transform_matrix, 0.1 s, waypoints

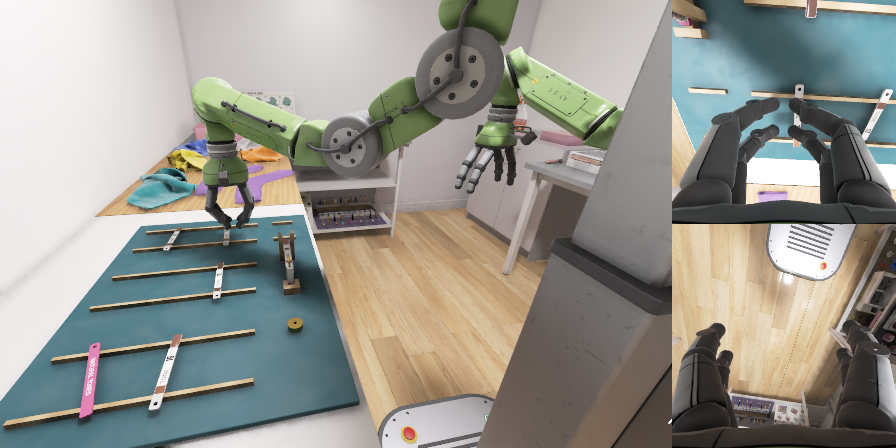R 333 -70 136, 0 0 -100, -28 96 0, 126, tips 18 -74 147, 18 74 147, -18 74 147, -18 -74 147. L 351 555 66, -1 -1 -100, -5 100 -1, 9, tips 18 12 147, 18 -13 146, -18 -13 147, -18 13 146. Base. Camera -317 451 370, 88 -18 -44, -19 -98 2
right matrix: -0.960 -0.280 -0.002 0.333 -0.280 0.960 0.002 -0.070 0.002 0.002 -1.000 0.136; gripper: 0.126; thumb: 0.018 -0.074 0.147; index: 0.018 0.074 0.147; middle: -0.018 0.074 0.147; ring: -0.018 -0.074 0.147
left matrix: -0.999 -0.052 -0.006 0.351 -0.052 0.999 -0.012 0.555 0.007 -0.011 -1.000 0.066; gripper: 0.009; thumb: 0.018 0.012 0.147; index: 0.018 -0.013 0.146; middle: -0.018 -0.013 0.147; ring: -0.018 0.013 0.146
base: 0.000 0.000 0.000

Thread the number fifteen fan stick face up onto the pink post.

right matrix: -0.960 -0.280 -0.003 0.332 -0.280 0.960 0.002 -0.071 0.002 0.003 -1.000 0.136
left matrix: -1.000 -0.028 -0.002 0.373 -0.028 1.000 0.002 0.572 0.002 0.002 -1.000 0.054; gripper: 0.010; thumb: 0.018 0.013 0.147; index: 0.018 -0.013 0.147; ring: -0.018 0.013 0.147
base: 0.000 0.000 -0.001
